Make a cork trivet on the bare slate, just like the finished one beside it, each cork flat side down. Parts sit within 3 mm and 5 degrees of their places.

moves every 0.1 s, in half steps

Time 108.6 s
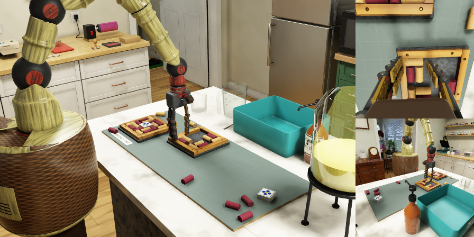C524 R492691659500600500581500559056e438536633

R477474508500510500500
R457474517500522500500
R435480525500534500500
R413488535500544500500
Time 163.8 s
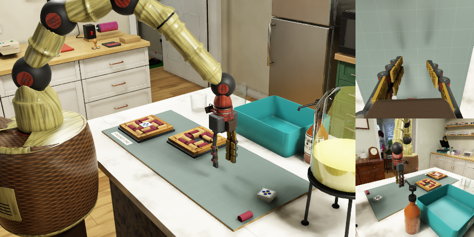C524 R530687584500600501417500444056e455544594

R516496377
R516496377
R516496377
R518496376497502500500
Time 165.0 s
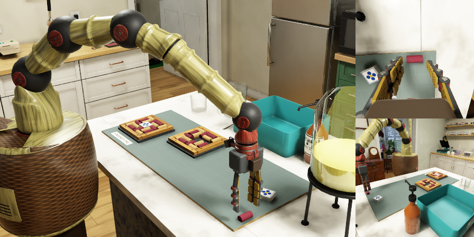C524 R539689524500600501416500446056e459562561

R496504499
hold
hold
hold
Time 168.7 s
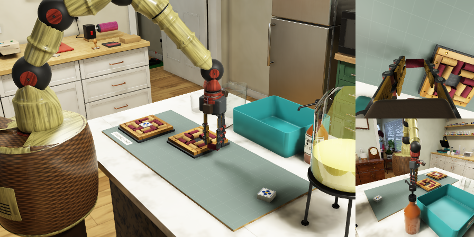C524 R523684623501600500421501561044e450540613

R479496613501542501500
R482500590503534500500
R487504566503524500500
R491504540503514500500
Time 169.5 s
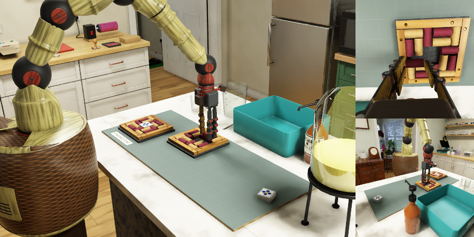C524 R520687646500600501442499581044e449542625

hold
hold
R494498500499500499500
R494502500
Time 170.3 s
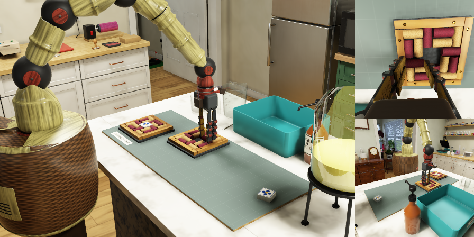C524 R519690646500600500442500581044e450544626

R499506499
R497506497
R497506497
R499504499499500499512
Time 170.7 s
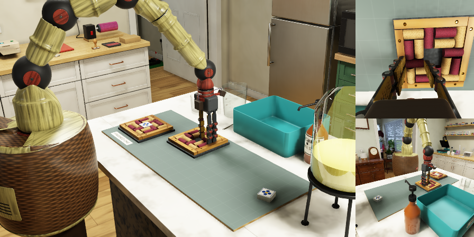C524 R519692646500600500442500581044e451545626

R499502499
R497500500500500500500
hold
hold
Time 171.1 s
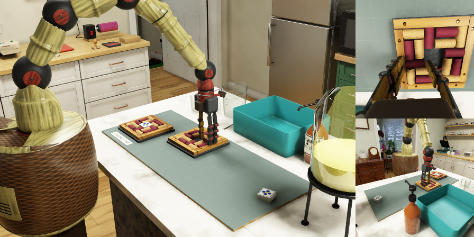C524 R519693646500600500442500581056e451546626

hold
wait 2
R497490500
R497484497
R501476490
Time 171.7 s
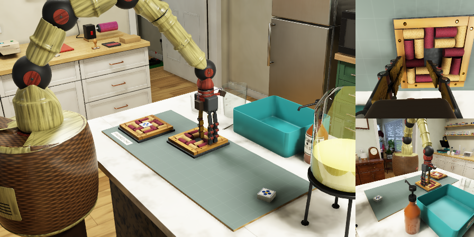C524 R519691646500600500442500581056e451545626

R507472479500498500500
R516474456500496500500
R526480432500494500500
R537488407500492500500
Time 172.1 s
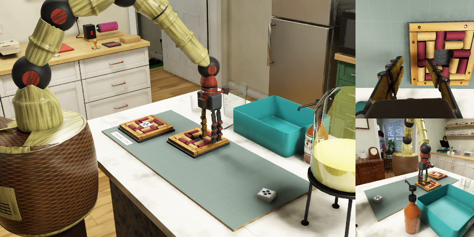C524 R523687637500600500439500580056e451543620

R545496391500490500500
R549498384500488500500
R549496382499488499500
R549496382499488499500
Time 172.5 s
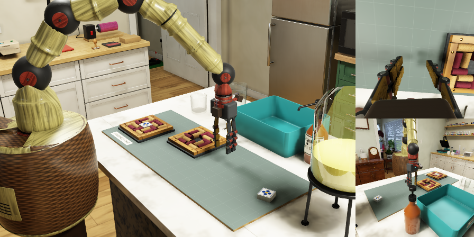C524 R535687612500600500433500574056e457547607

R548496383499488499500
R549494382499488499500
R548496380499490499500
R550496380499490499500
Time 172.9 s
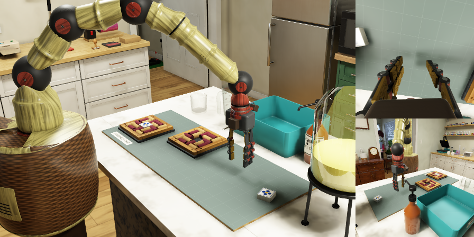C524 R546686586500600501427499568056e462554593

R549496382497488500500
R548496386499488499500
R543498396499490499500
R533500414499492499500
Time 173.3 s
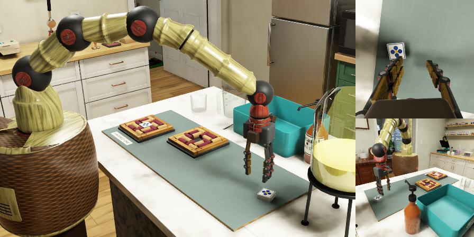C524 R557687561499600501421499561056e468565580

R525502437499494499500
R513504462499496499500
R504506482
R500504494
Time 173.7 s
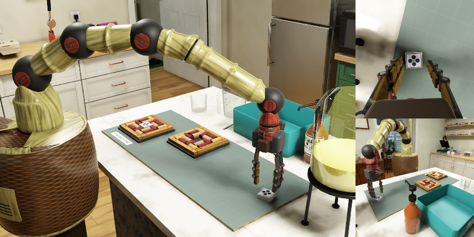C524 R561688551499600501419499559056e470572575

R497502500
R497500500
hold
hold
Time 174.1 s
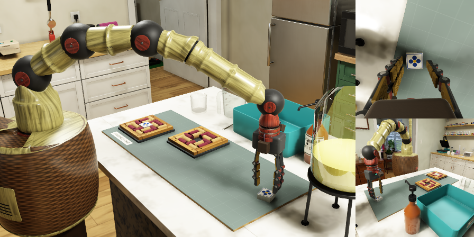C524 R561689551500600500419500559056e470573575

hold
R496506501
R496518501
R496524501
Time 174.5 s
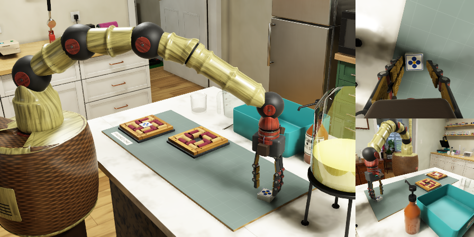C524 R561692551500600500419500559056e471574575

R499518499501500499485
R496510499
hold
R497496500499500499500
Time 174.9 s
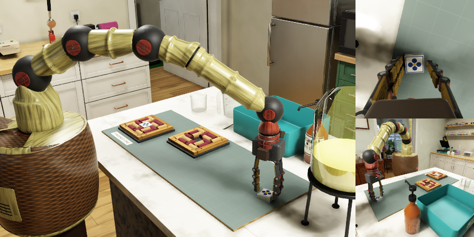C524 R561695551500600501419500559055e471576574

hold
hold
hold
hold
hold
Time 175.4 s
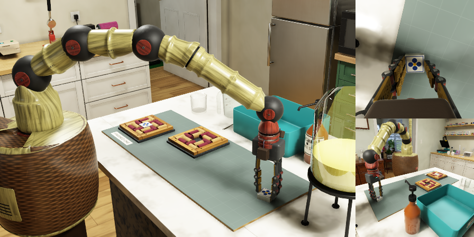C524 R561695551500600500419500559045e471576575

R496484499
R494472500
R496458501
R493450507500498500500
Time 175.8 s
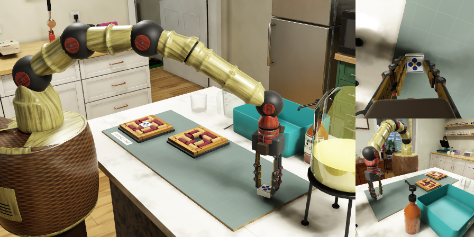C524 R561689551501600500419500559046e470573575

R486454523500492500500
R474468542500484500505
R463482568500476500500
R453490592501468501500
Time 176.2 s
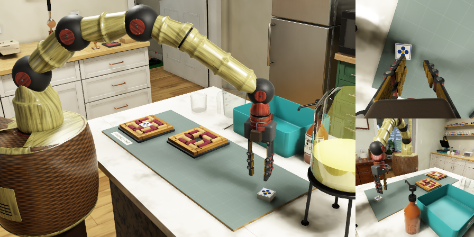C524 R555684563501600500411501546041e466562580

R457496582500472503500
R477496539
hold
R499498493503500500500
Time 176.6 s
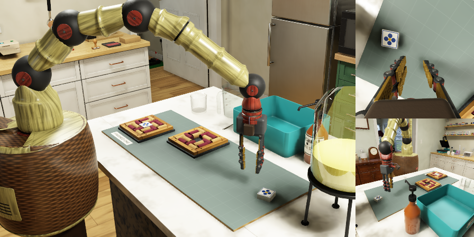C524 R551684571500600500407500538041e464557586

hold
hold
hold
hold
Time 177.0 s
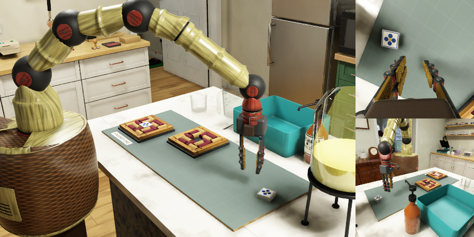C524 R551684571500600500407500538041e464557585

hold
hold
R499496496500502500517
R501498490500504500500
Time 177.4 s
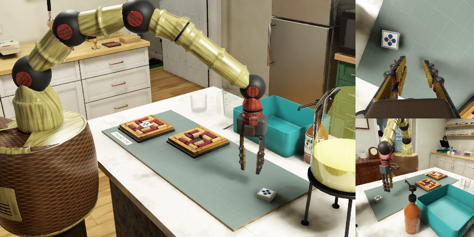C524 R552684570500600500408500539041e464557585

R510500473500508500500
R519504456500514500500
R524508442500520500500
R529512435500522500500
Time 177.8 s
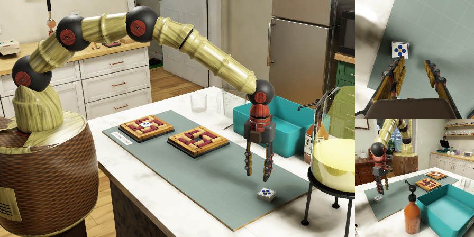C524 R557686560499600500413499549051e467563581

R527510439499520499500
R519510451499516499500
R510506470499510499500
R503506486499506499500
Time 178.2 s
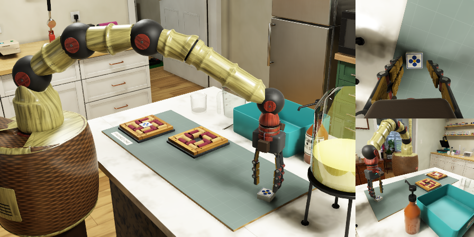C524 R561689551499600500419499558058e470572575

R500504494
hold
R497498500
hold
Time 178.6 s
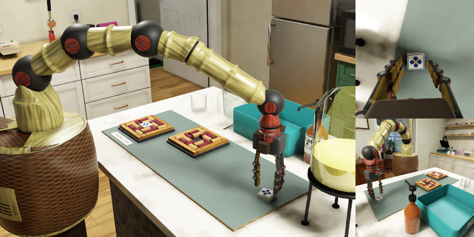C524 R561690550500600500419500559058e470573575

hold
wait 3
R496502501501500499500
R494508503
R494514503
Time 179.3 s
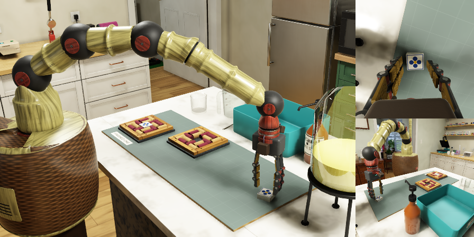C524 R561691551500600500419500559058e470574575

R497514503
R497512500
R497508500500500500484
R496504499
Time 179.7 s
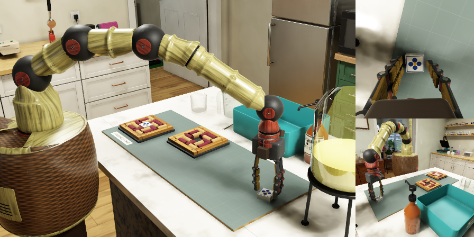C524 R561695551500600500419500559058e471576575

hold
hold
hold
hold
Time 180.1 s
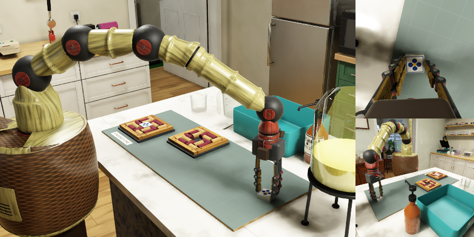C524 R561695551500600500419500559045e471576575

R497498500
hold
hold
R497486500
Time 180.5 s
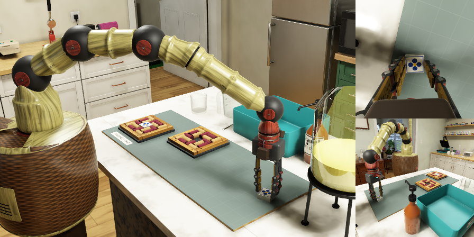C524 R561695551500600500419500559045e471577575

R496472501
R496456501
R493450507500498500500
R486452523500492500500
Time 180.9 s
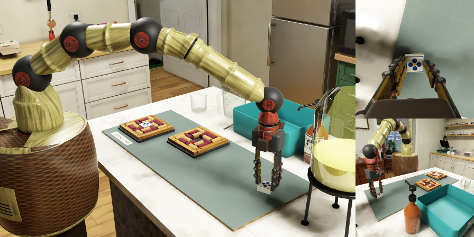C524 R561687552500600500418500558045e469571576

R476466541501486501500
R463480568501476501500
R453492592500468500500
R444494608500462500500
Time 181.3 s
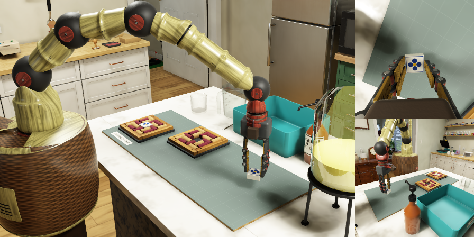C524 R553684569500600500408500540045e465560583

R438494617501460501500
R437494618501458501500
R437496618501458501500
R437496618501458501500
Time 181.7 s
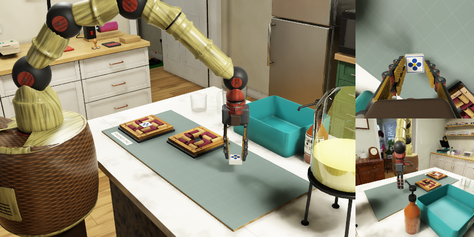C524 R539684595500600500400500509045e459549597

R438496620501458501500
R438494620503458500500
R438496620503458500500
R437496618501458501500
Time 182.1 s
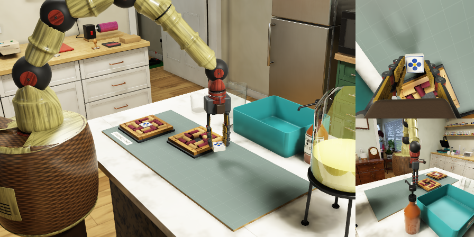C524 R526684622500600500403500477045e452542611

R438496620501458501500
R440496616501460501500
R444496608501464501500
R454498587503470500500
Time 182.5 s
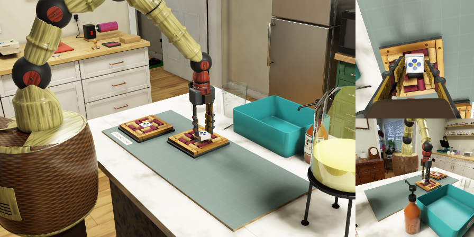C524 R514684646500600500413500450045e446538624

R466500565503476500500
R479504538503486500500
R491506517500494500500
R496506504
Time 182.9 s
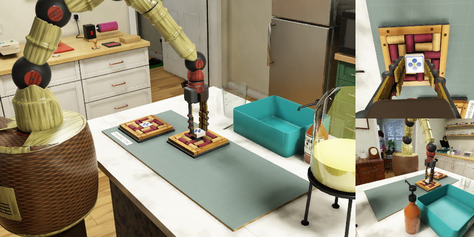C524 R510686654500600500419500442045e444539629

R497504500
hold
hold
hold
R497498500
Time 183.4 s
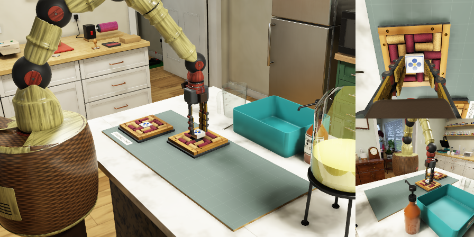C524 R510686654500600500418500442045e445539629

R496502499
R494506497
R496508499
R499508499
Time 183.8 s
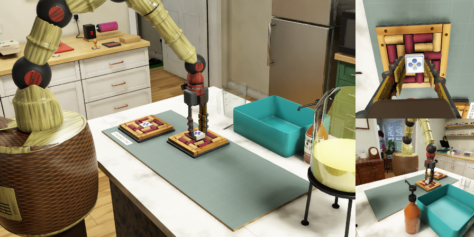C524 R510688654500600500418500442045e445540630

R499506499
R497504500
R497502500
R496502499
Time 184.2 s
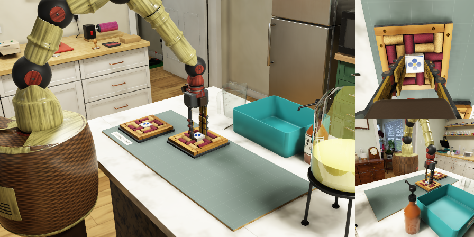C524 R510690654500600500418500442045e446541630

R496502499500498500513
R497500500
hold
hold
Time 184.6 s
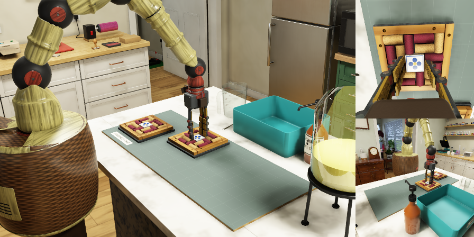C524 R510691654500600500419500441052e446542630

hold
hold
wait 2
R499488499
R496476499500500500532
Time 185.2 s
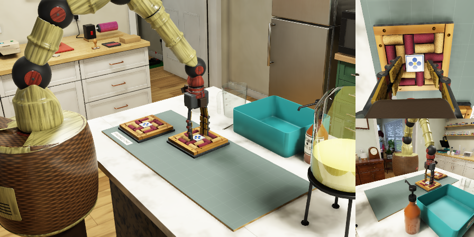C524 R510691654500600500419500441058e446542630

R486458494
R473444490
R455432483
R437428478
